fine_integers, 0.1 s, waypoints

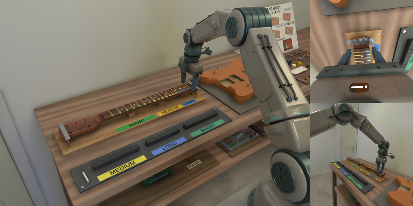R 671 -195 55, 1 -1 -100, -100 0 -1, 64. Base. Camera -46 468 650, 67 -45 -59, -54 -84 3
67145,-19453,5495,-22220,22153,-176,6408,0,0,0

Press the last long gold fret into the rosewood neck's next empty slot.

67073,-19388,5371,-22207,22105,-165,6408,73,0,6
